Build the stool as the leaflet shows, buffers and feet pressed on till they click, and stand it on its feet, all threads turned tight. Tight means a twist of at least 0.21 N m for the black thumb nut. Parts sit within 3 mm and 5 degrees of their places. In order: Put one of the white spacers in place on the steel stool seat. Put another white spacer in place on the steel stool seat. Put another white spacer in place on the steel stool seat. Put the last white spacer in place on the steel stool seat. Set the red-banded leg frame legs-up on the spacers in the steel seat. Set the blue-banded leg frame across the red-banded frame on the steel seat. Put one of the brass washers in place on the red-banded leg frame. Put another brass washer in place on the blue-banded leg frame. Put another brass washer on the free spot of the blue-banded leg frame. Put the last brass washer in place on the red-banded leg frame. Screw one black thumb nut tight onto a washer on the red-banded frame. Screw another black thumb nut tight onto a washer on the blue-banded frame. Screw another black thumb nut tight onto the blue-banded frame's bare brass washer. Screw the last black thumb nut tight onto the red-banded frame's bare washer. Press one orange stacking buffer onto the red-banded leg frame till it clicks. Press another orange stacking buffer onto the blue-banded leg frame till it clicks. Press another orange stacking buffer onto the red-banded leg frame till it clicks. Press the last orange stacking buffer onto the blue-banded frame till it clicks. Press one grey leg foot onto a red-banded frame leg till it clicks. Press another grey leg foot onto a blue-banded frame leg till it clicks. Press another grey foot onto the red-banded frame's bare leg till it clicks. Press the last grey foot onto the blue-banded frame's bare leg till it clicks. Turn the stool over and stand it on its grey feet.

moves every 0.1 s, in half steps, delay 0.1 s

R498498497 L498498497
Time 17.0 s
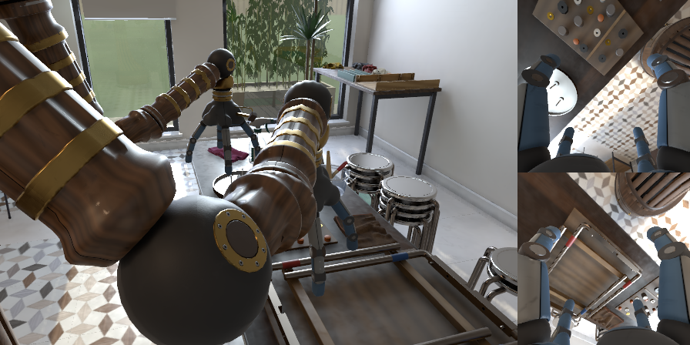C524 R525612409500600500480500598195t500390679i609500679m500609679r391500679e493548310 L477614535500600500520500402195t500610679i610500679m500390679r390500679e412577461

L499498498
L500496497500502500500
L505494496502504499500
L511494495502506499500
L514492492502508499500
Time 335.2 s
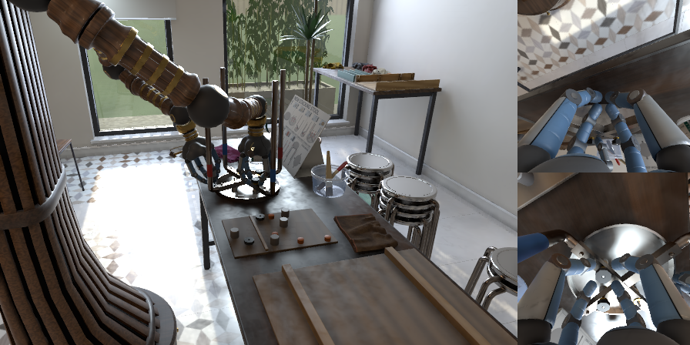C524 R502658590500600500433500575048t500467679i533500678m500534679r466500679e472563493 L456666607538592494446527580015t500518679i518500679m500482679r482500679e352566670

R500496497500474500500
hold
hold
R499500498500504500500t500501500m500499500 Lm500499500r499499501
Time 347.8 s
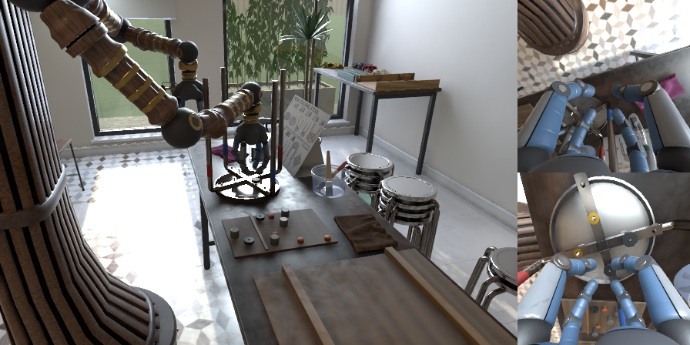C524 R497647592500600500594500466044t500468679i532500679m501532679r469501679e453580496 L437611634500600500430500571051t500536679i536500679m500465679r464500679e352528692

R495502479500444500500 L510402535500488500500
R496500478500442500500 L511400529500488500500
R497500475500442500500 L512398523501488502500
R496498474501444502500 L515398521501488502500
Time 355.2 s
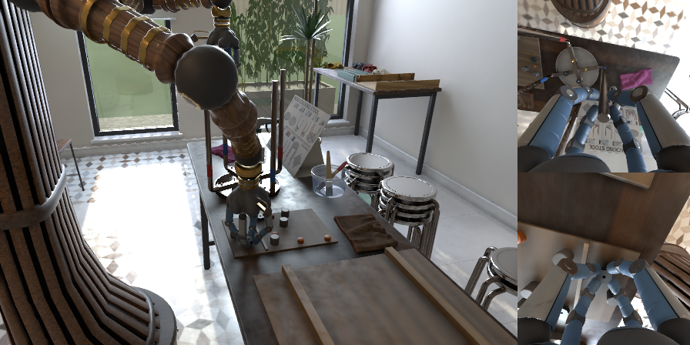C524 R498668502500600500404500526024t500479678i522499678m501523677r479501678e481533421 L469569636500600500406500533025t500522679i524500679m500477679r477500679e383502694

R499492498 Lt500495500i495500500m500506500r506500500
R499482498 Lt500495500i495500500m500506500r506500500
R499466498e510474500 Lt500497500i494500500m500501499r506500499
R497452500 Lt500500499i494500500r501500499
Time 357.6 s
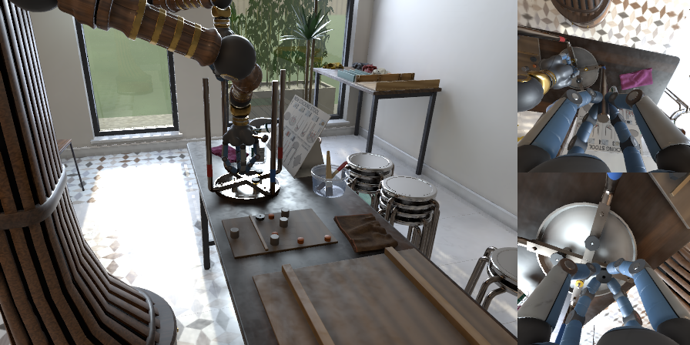C524 R488649595500600499403500475024t500479678i522500678m500522678r478500678e488534499 L469569636500600500406500533013t500516679i517500679m501483680r483500679e383502694

R489488567503444500500e478488572
R486488569502446499500
R486498557502454499500 Lt500488494i482500490m498520489r519501489
R490516537502468499500 Lt500486492i480499488m498522487r521501487
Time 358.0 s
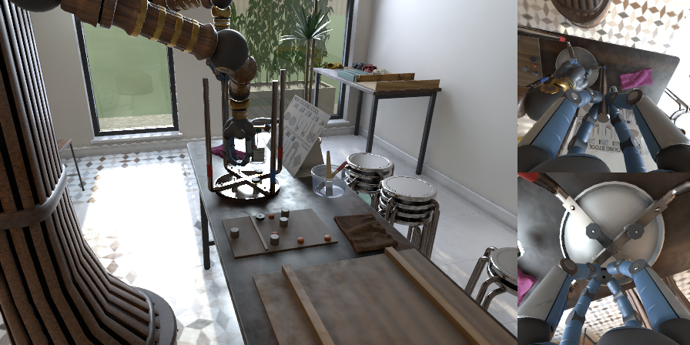C524 R485648611499600499422499437024t500479678i522500678m500522678r478500678e483532514 L469569636500600500406500533013t500516679i517500678m501483680r483500679e383502694

R494518519502484499500 Lt500485491i478500487m498524486r523501486
hold
hold
R498498497502500499500 Lt500487493i481500489m498521488r520501488
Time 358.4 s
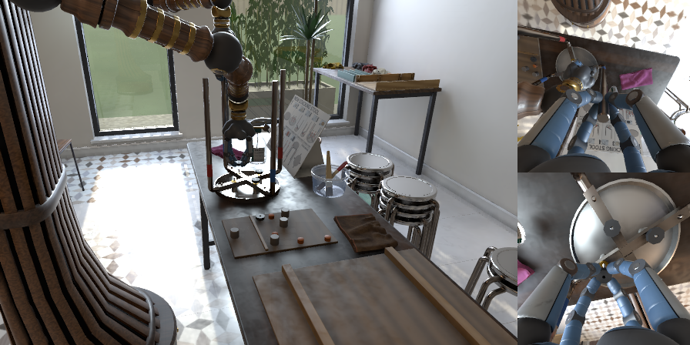C524 R484650615500600499430499429024t500479678i522500678m500522678r478500678e479534521 L469569636500600500406500533013t500516679i517500678m501483680r483500679e383502694

Lt500489494i485499491m498518490r517500490
R498500497
R499508498
R499516498
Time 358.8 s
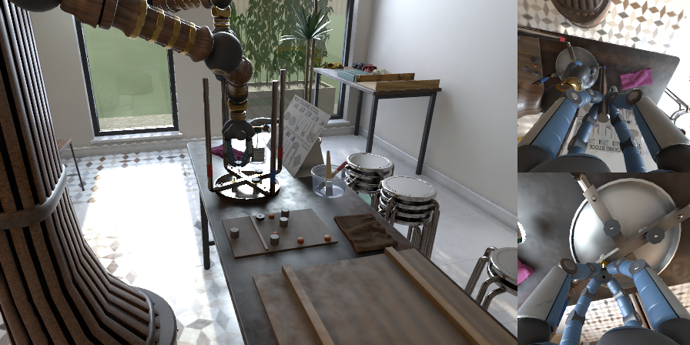C524 R484651614500600500430500429024t500479678i522500678m500522678r478500678e479534520 L469569636500600500406500533013t500516679i517500678m501483680r483500679e383502694

R499516498
R499514498
R498512497
R498510497
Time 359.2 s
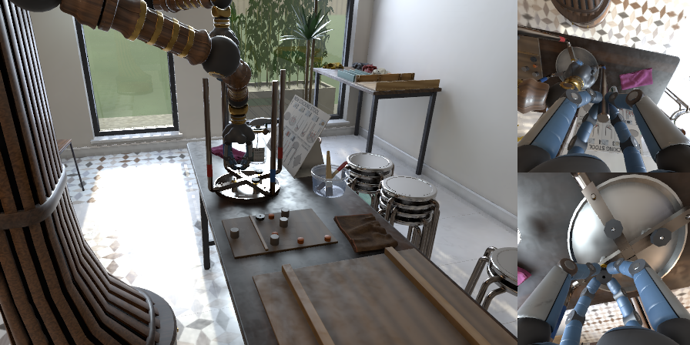C524 R484655615500600500430500429024t500479678i522500678m500522678r478500678e477537521 L469569636500600500406500533013t500516679i517500678m500483680r483500679e383502694

R498514497
R498518497
Ri480500489m500480489r521500488
hold
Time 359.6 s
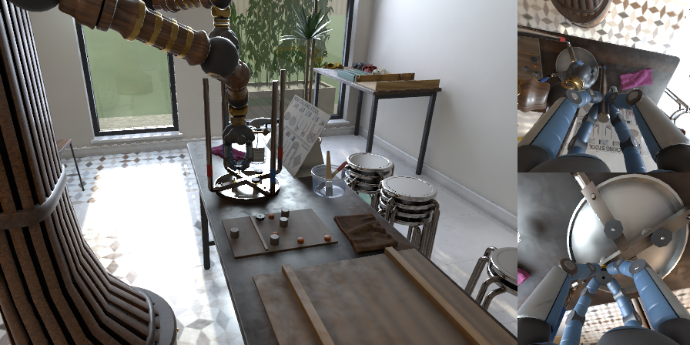C524 R484655615500600500430500429023t500479678i521500677m500522677r478500678e476537522 L469569636500600500406500533013t500516679i517500678m500483680r483500679e383502694

hold
R498502497e498498504
R498488497e504490502
R498476497e507488500
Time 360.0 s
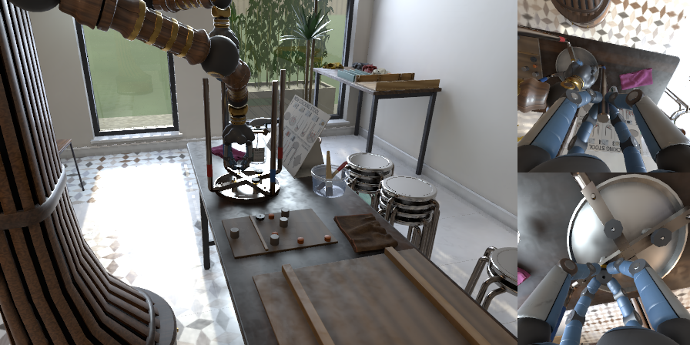C524 R484655615500600500430500429024t500479678i522499678m500522677r479500678e477537522 L469569636500600500406500533013t500516679i517500678m500483680r483500679e383502694

R498468497 Li484500491m498519490r518501490
R498476497 Lt500487493i482500489m498521488r520501488
Lt500488494i484500491m498519490r518501490
Lt500489494i485500491m498518490r517501490
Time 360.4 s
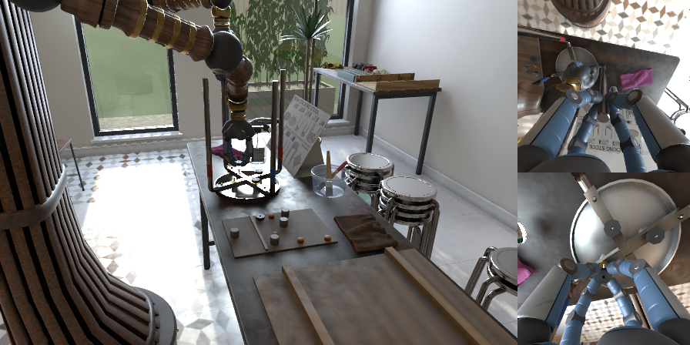C524 R484650615500600500430500429024t500479678i522499678m500522677r479500678e479534520 L469569636500600500406500533013t500516679i517500678m500483680r483500679e383502694

hold
R499500498
R498508497
R498516497
R498516497
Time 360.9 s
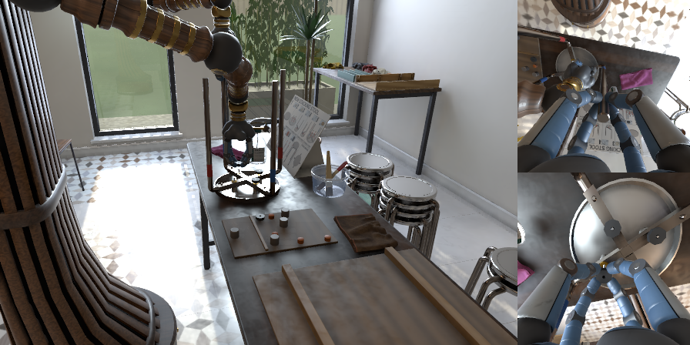C524 R484652615500600500430500429024t500479678i522499678m500522677r479500678e478534521 L469569636500600500406500533013t500516679i517500678m500483680r483500679e383502694

R499514498
R499512498
R498512497
R498512497
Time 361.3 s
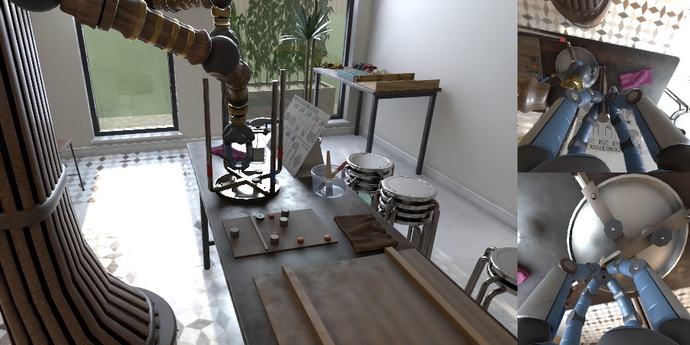C524 R484655615500600500430500429024t500479678i522499678m500522677r479501678e477537522 L469569636500600500406500533013t500516679i517500678m500483680r483500679e383502694

R498516497
R498516497
hold
Ri479501488r520499489
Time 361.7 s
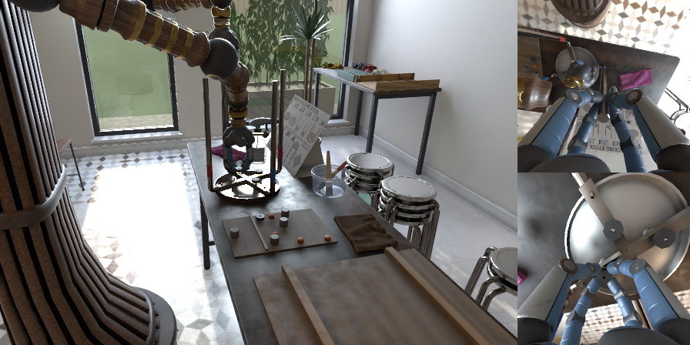C524 R484657615500600500430500429024t500479677i522499678m501523678r479501678e476538522 L469569636500600500406500533013t500516679i517500678m500483680r483500679e383502694

hold
hold
R497500500500504500500
R497500500500510500500
R496500498502518499500
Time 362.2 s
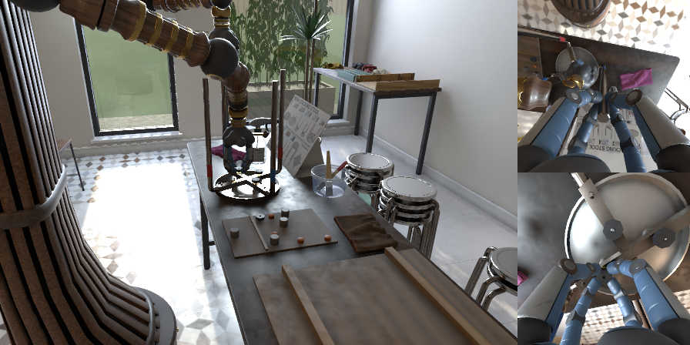C524 R484657615500600500428500431024t500479677i522499678m501523678r479501678e476538522 L469569636500600500406500533013t500516679i517500678m500483680r483500679e383502694

R496500498502532499500
R497500500501562502500e484538492
R497500500501588502500e469574481
R496498498500598500500i478502488m497479489r519498490e456588477
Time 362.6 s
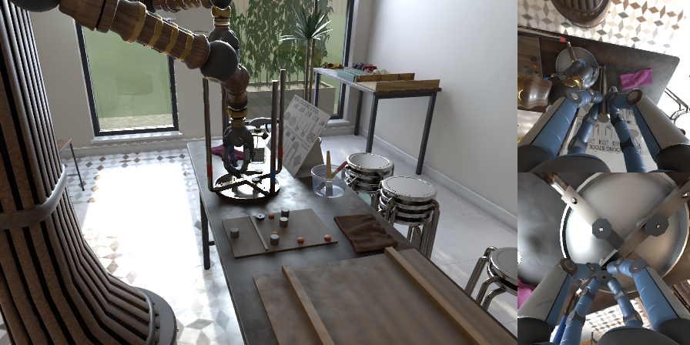C524 R484657615500600500408500461024t500479677i522499678m502523678r479501678e473546518 L469569636500600500406500533013t500516679i517500678m500483680r483500679e383502694

R496500498500600500500e457570489 Li485499492r517500490
R497500500502598499500
R497500500502598499500
R497500500500598500500
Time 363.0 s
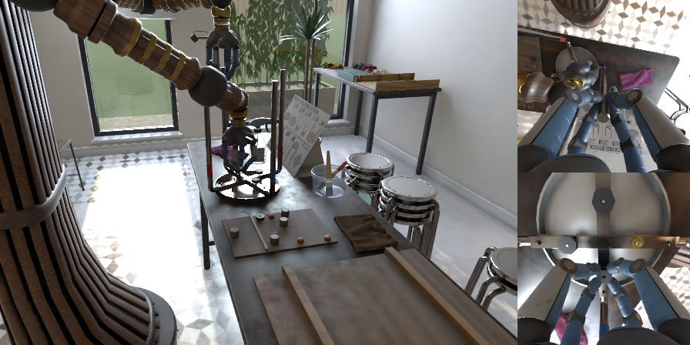C524 R484657614500600500403500526024t500479678i522499678m501522678r479501678e468556515 L469569636500600500406500533013t500516679i517500679m500483680r483500679e383502694

R497500500500598500500
R497500500500598500500e485514506
R497500500500598500500
R497500500502596499500
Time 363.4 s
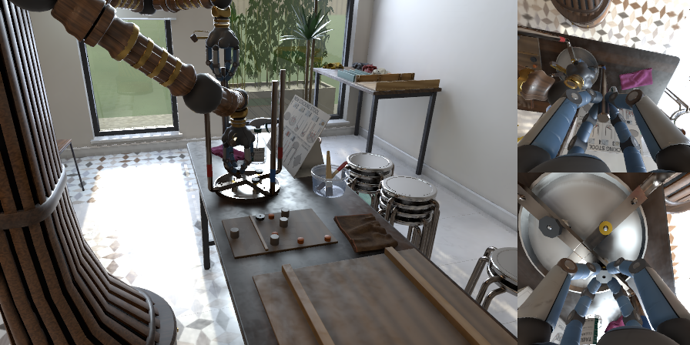C524 R484657614500600500455500589024t500479678i522499678m501522678r479500678e464561515 L469569636500600500406500533013t500516679i517500679m500483680r483500679e383502694

R497498500502596499500
R497500500500598500500e483510510
R497500500500598500500
R497498500502598499500
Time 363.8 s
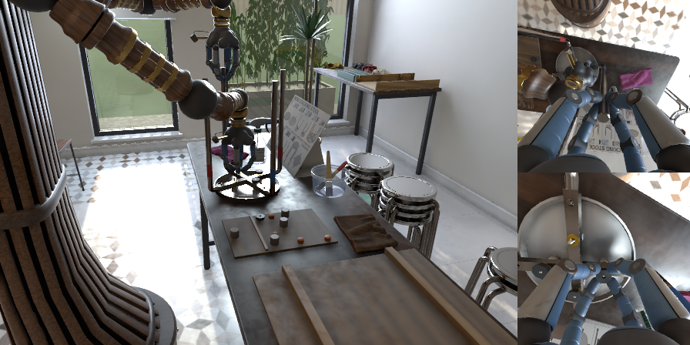C524 R484657614500600499519501598024t500479678i522499678m500522678r479500678e461564515 L469569636500600500406500533014t500516679i517500679m500483680r483500679e383502694

R497498500502598499500
R497500500500598500500e484508512
R497498500500598500500
R499498498502586499500
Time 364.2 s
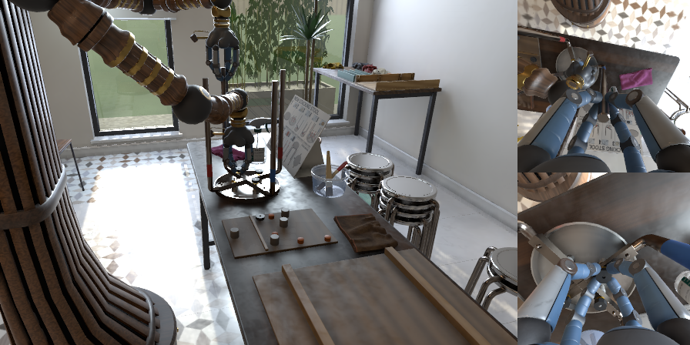C524 R484657614500600499581501559024t500479678i522499678m500522678r478500678e457568515 L469569636500600500406500533013t500516679i517500679m500483680r483500679e383502694

R499500498502548499500
hold
hold
R499498498
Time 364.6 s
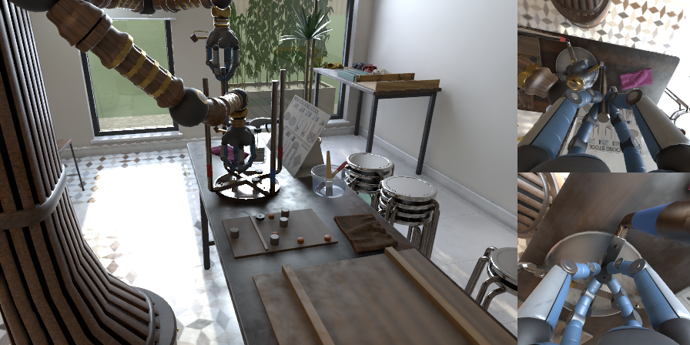C524 R484657614500600499597500523024t500479678i522499678m500522678r478500678e455570516 L469569636500600500406500533013t500516679i517500679m500483680r483500679e383502694

hold
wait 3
R499498498500496500500t500506497i489501494m499489494r510499495
R499498498500492500500t500499500i499500500m500499500r501500500
R499500498502482499500i501500500m500501500r499500500
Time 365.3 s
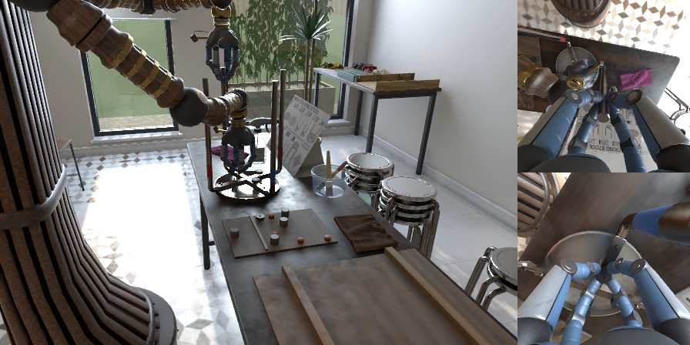C524 R484657614500600499597500525025t500478678i522499678m500522678r478500679e455570516 L469569636500600500406500533013t500516679i517500679m500483680r483500679e383502694

R499500498502468499500t500499500i501500500m500501500r499500500
R499500498500440500500t500498500i502500500m501502500r499501500
R500496500501412502500t500497500i502499500m501502500r498501500
R500496500501402502500t500490500i509500500m501509500r490501499e521476505
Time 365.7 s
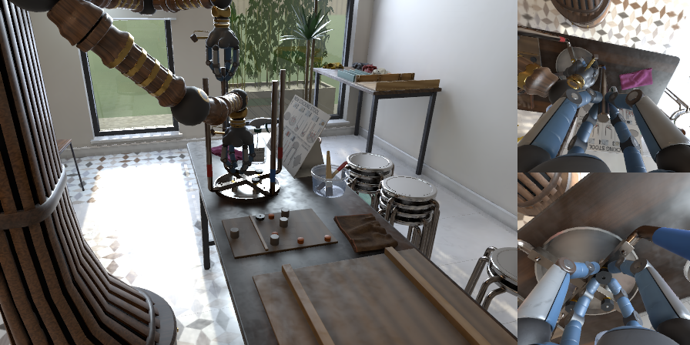C524 R484658615500600499581500558030t500475678i524500678m499525679r475499679e456569515 L469569636500600500406500533013t500516679i517500679m500483680r483500679e383502694

R499496498500400500500t500489500i509500500r490501499
R500496497500400500500t500494500
R498498497500400500500r497500501
R498496497500402500500r500500501e519476506 Lt499488493i486499492
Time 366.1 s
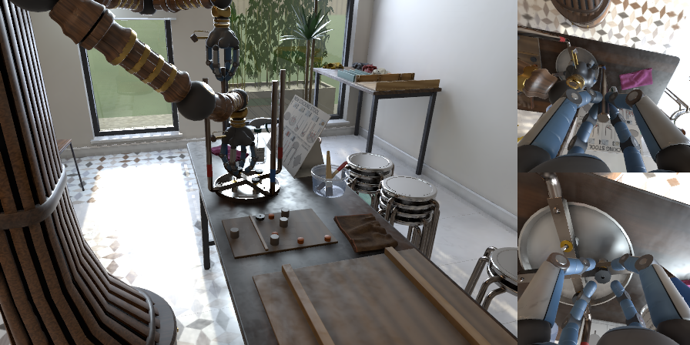C524 R484658615500600500507500600048t500466678i533499678m500533679r465500679e461565515 L469569636500600500406500533013t500516679i517500679m500483680r483500679e383502694

R498496497500404500500
R500498497500406500500t500500501
R498498497501406502500
R499498498501406502500e514476509
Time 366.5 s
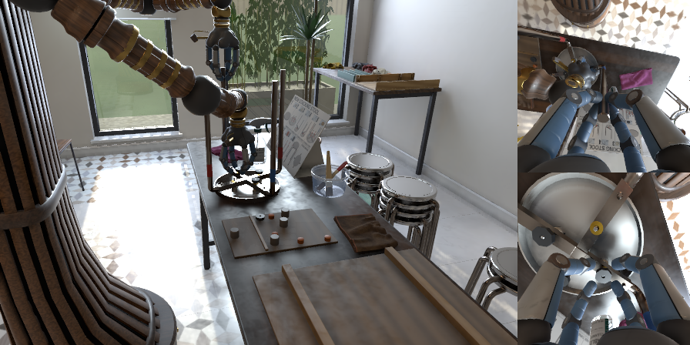C524 R484658615500600500445500584048t500466679i534499678m500534679r466500679e464562515 L469569636500600500406500533013t500516679i517500679m500483680r483500679e383502694

R499496498500404500500
R500498497500404500500
R498498497500406500500
R498498497500406500500e510480510
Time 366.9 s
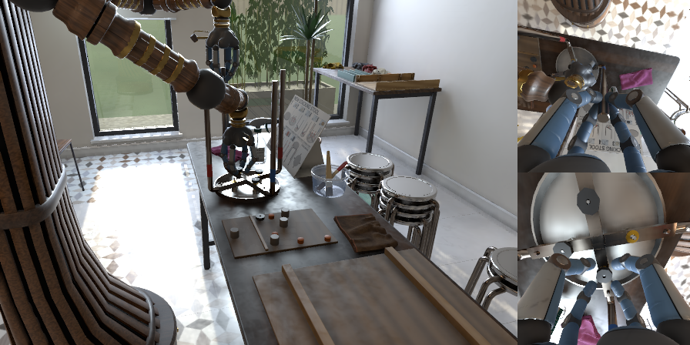C524 R484658615500600500401500516048t500466679i534499678m500534679r466500679e468557516 L469569636500600500406500533013t500516679i517500679m500483680r483500679e383502694

R499496498500406500500
R500496497500406500500
R498498497500404500500
R498498497500404500500e507478510
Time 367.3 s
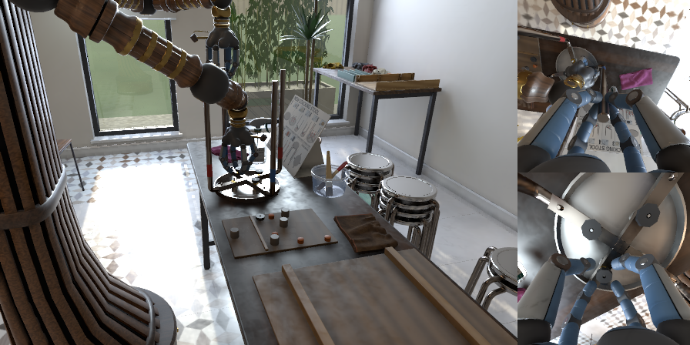C524 R484658615500600500412500453048t500466679i534499678m500534679r466500679e470554516 L469569636500600500406500533013t500516679i517500679m500483680r483500679e383502694

R498498497501406502500e513466515
R500496497501422502500e517456520
R500496497500458500500
hold
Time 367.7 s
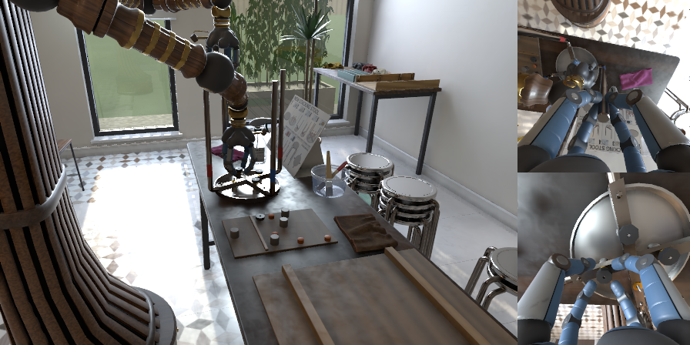C524 R485657615500600500458500409048t500466679i534499678m500534679r466500679e473546519 L469569636500600500406500533013t500516679i517500679m500483680r483500679e383502694

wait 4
R498498497
hold
hold
R498498497500504500500t500503499i499501500m500499500r503500499
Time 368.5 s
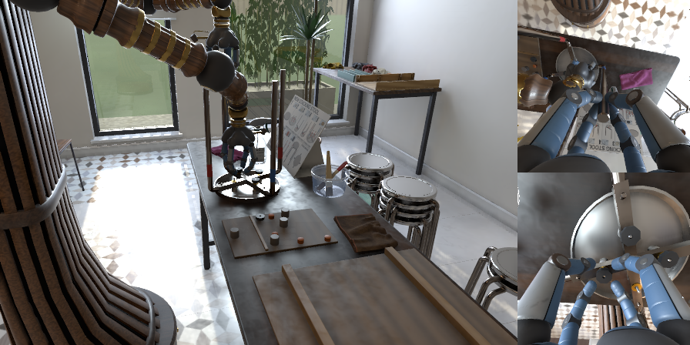C524 R484657615500600500458500409048t500466679i534499678m500534679r466500679e473546519 L469569636500600500406500533013t500516679i517500679m500483680r483500679e383502694

R498498497500510500500t500508499i494501500m500493500r508500499
R498498497500518500500t500512500i489500501m500489501r513500500
R499498498500530500500t500511500i489500500m500488500r512500500
R499498498502558499500t500502499i497500498m500496498r503500498e479536495
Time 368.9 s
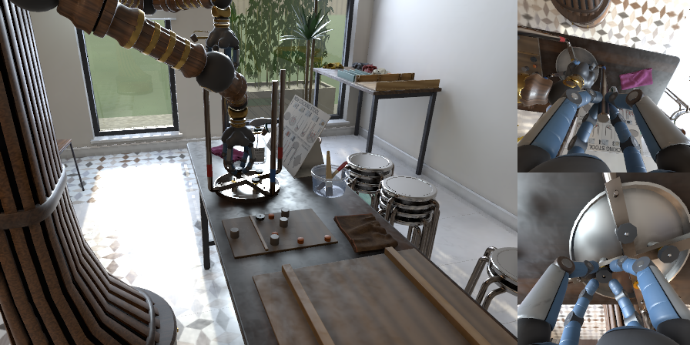C524 R484658614500600500448500414031t500476679i527500679m500527680r475500679e473546518 L469569636500600500406500533013t500516679i517500679m500483680r483500679e383502694

R498498497502584499500t500506497i491500495m500490495r509500495e472552488
R498498494500594500500t500511494i483500491m499482490r516499491
R499498496500596500500t500515492i479501489m499479489r519499490
R499498498500596500500i481501490m500481490
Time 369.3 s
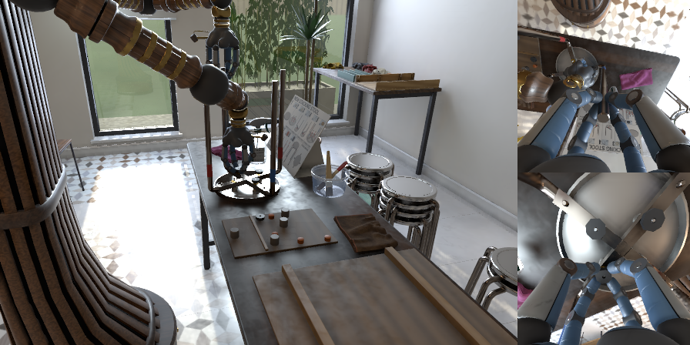C524 R484658614500600500404500471024t500478678i523500677m500522678r479500677e469555515 L469569636500600500406500533013t500516679i517500679m500483680r483500679e383502694

R498496497499594498500
R498496497499594498500e487512507
R498496497500596500500i482500490
R498496497500596500500
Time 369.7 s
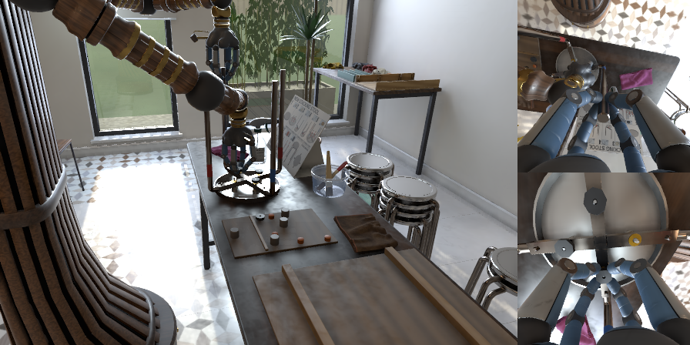C524 R484658614500600500406500534024t500478678i522500677m499522678r479500677e466558515 L469569636500600500406500533013t500516679i517500679m500483680r483500679e383502694

R498496497500594500500
R496496498500594500500e486510508
R496496498500596500500
R496496498500596500500
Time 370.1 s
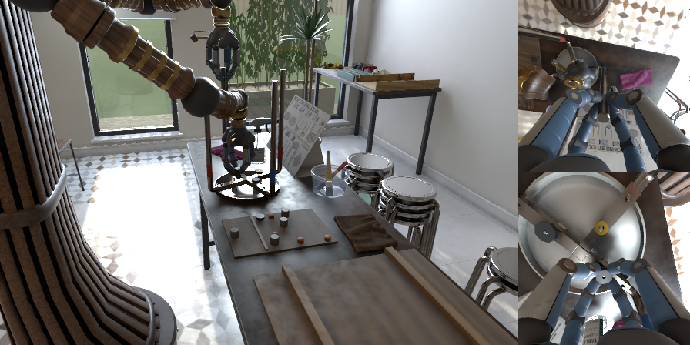C524 R484658614500600500454500589024t500478678i522500677m499522678r479500677e463563514 L469569636500600500406500533013t500516679i517500679m500483680r483500679e383502694

R496496498500598500500
R496496498500600500500e484508512
R497496500500600500500
R497496500500600500500i482499490m502481489r518500490
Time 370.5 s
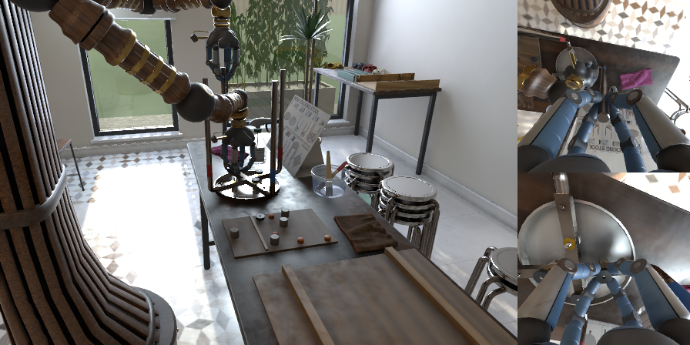C524 R484658614500600500529500596024t500478678i522500677m499522678r479500677e459566515 L469569636500600500406500533013t500516679i517500679m500483680r483500679e383502694

R496496498500600500500
R497496500500598500500
R497496500499598498500e484506509
R497496500500580497500
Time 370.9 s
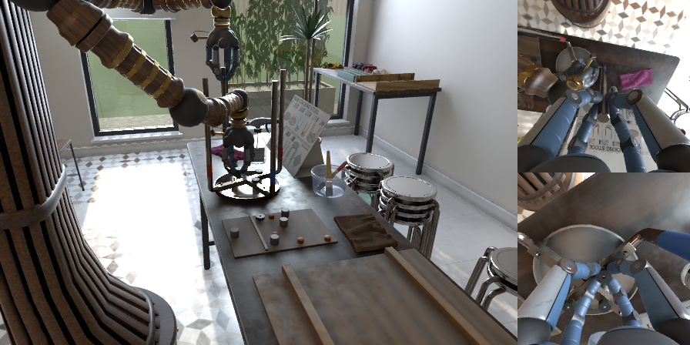C524 R484658614500600499592501540024t500478678i522500677m500522678r479500677e454571516 L469569636500600500406500533013t500516679i517500679m500483680r483500679e383502694

R497496500502540499500
hold
hold
R497496500500494500500t500511494i486499493m501485492r514500493
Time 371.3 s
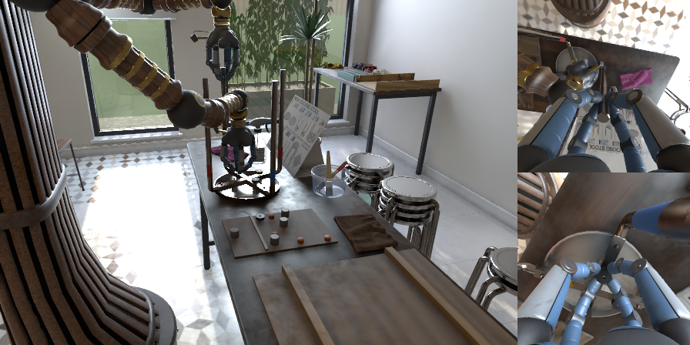C524 R484658614500600500597500522024t500478678i522500677m500522678r479500677e453572516 L469569636500600500406500533013t500516679i517500679m500483680r483500679e383502694

R497496500500490500500t500504498i494500497m500494497r506500497
R499496498502480499500t500499500i501500500m500501500r499500500
R499496498502466499500t500499500r499500500
R499496498500438500500t500498500i502499500m501501500r499500500
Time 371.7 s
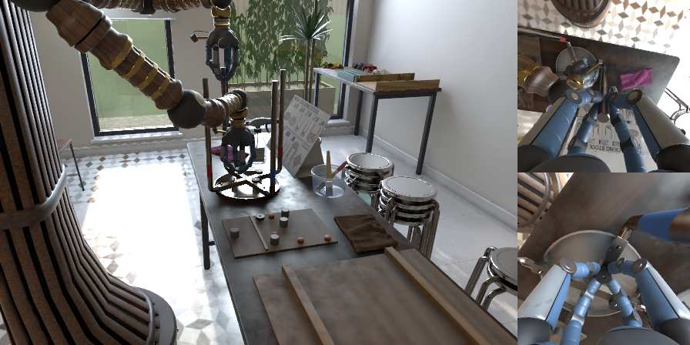C524 R484658614500600500594500533027t500477678i524501678m499524678r477500678e453571515 L469569636500600500406500533013t500516679i517500679m500483680r483500679e383502694

R499496498500412500500t500498500i502499500m501502500r499501500
R499498498500402500500t500495500i505500500m501505500r496501500e523476505
R499498498500400500500t500490500i508500501m501510500r491501500
R500496497501400502500t500492500r490501500
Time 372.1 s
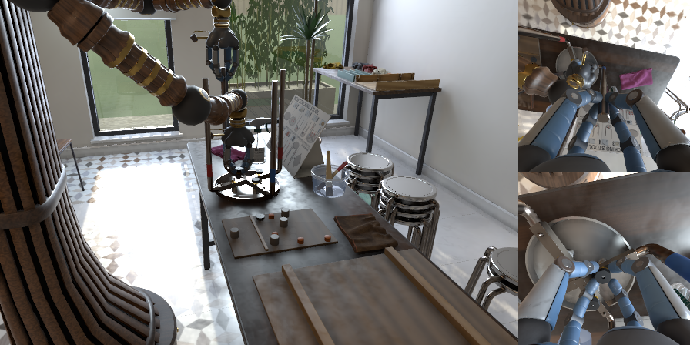C524 R484658615501600500553500585035t500472678i527500678m500527678r473500678e457569515 L469569636500600500406500533013t500516679i517500679m500483680r483500679e383502694

R498498497500400503500i505500501m500505501r494500501
R498498497500400500500e521474509
R498498497500400500500
R500496497500402500500r501500500
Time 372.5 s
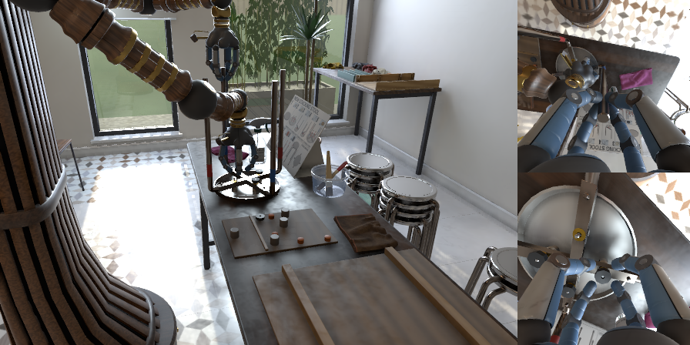C524 R484658614500600500478500598049t500466678i533500679m500534679r466500679e461564515 L469569636500600500406500533013t500516679i517500679m500483680r483500679e383502694

R499496498500406500500
R498496497500406500500
R498498497500404500500e514478509
R499498498500404500500
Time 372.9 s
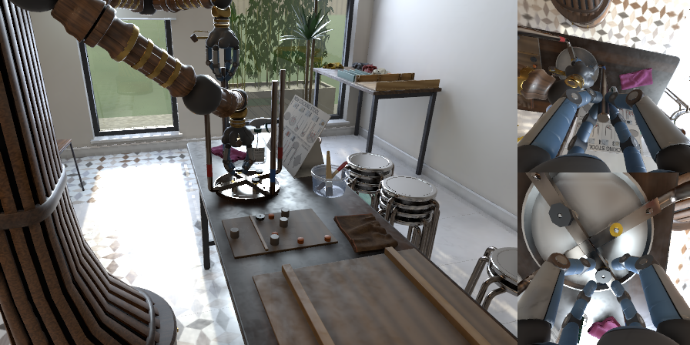C524 R484658614500600500418500557048t500466678i533500679m500534679r466500679e464561515 L469569636500600500406500533013t500516679i517500679m500483680r483500679e383502694

R500498497500406500500
R499496498501406502500
R498498497501406502500e510478510
R499498496500406500500
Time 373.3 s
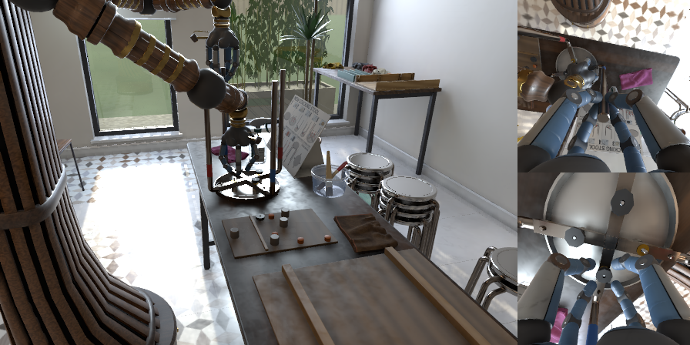C524 R484658615500600500403500477048t500466678i533500679m500534679r466500679e468556516 L469569636500600500406500533013t500516679i517500679m500483680r483500679e383502694

R500496497500406500500
R498498497500404500500
R499496498500404500500e512474513
R498496497500424500500e517464517
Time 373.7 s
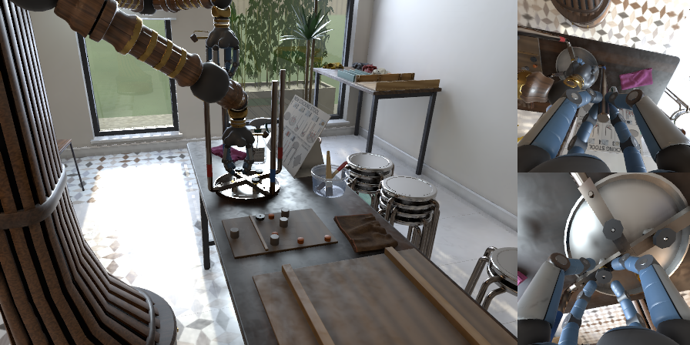C524 R484658614500600500437500423048t500466678i533500679m500534679r466500679e470553516 L469569636500600500406500533013t500516679i517500679m500483680r483500679e383502694

R499496498501464502500
R499498498501492502500
hold
R498498497 Lt499488493i487500493m497518490r518500490
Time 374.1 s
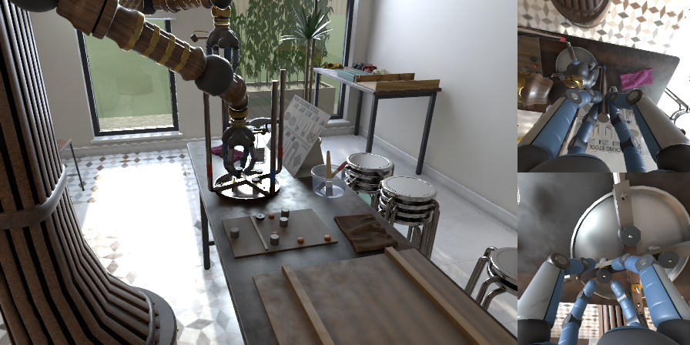C524 R484658615500600500458500409048t500466678i533500679m500534679r466500679e472548518 L469569636500600500406500533013t500516679i517500679m500483680r483500679e383502694

R498498497500502500500t500504501i495500500m500494500r505500500 Lt499488493
R498498497500506500500t500509501i489500500m500489500r511500500 Lt499488493
R499498498500512500500t500512500i488500500m500487500r512500500 Lt499488493
R500498497500522500500t500503499i497500499m500496499r504500499 Lt499488493
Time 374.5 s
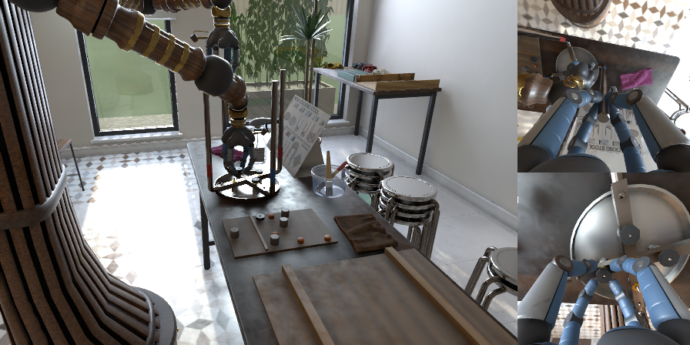C524 R484658615500600500454500411031t500474679i525500679m500525680r475500679e472549518 L469569636500600500406500533013t500516679i517500679m500483680r483500679e383502694

R498498497502542499500t500507497i490500495m500489495r510500495 Lt499488494
R498498497502570499500t500510494i483500491m500482490r516500491e484526499 Lt499488494
R499498498500590500500t500514492i478501488m499477487r521500488 Lt499488493
R499496498500596500500t500513493m499479488 Lt499488493
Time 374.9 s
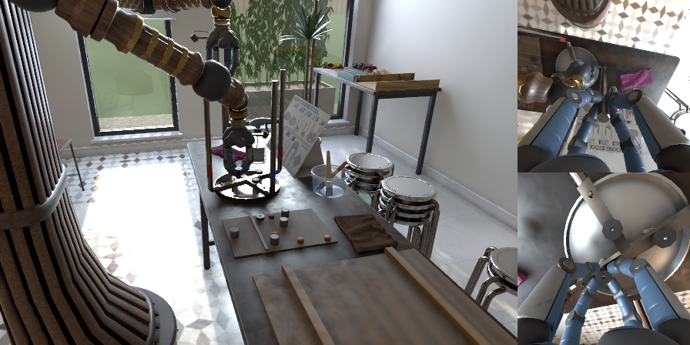C524 R484658614500600500423500437025t500478677i522499678m501522678r478500678e471552516 L469569636500600500406500533013t500516679i517500679m500483680r483500679e383502694

R498496497500594500500 Lt499488493
R499496498500594500500m500479488 Lt499488493
R499496498499596498500 Lt499488493
R498496497499596498500e486512508 Lt499488493
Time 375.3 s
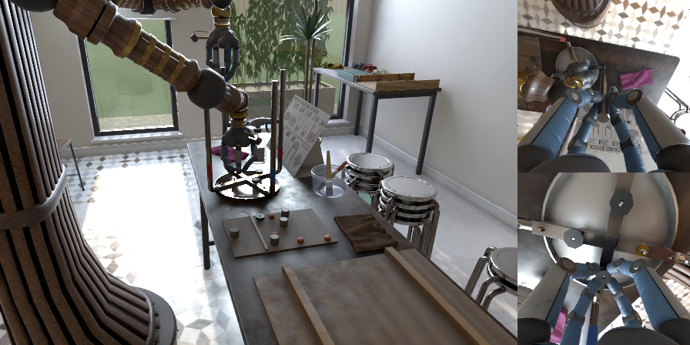C524 R484658614500600500400500505024t500478677i522500678m500522678r478500678e468557515 L469569636500600500406500533013t500516679i517500679m500483680r483500679e383502694

R498496497500594500500 Lt499488493
R499496498500594500500 Lt499488493
R499496498500596500500 Lt499488493
R498496497500596497500e487510507 Lt499488493
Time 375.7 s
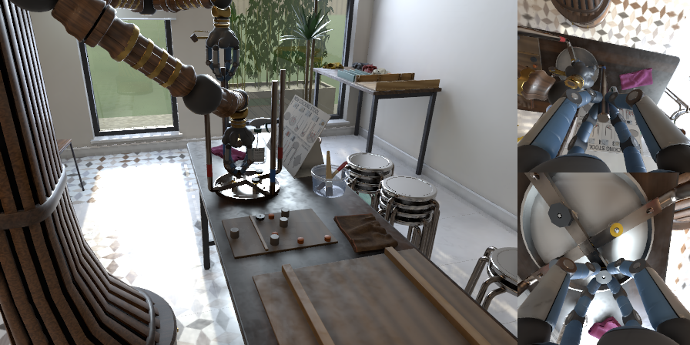C524 R484658614499600500430500571024t500478677i522500678m500522678r478500678e465561515 L469569636500600500406500533013t500516679i517500679m500483680r483500679e383502694

R496496498500594497500 Lt499488494
R498496497500596500500 Lt499488494
R498496497500600500500 Lt499488493
R499496498500600500500 Lt499488493
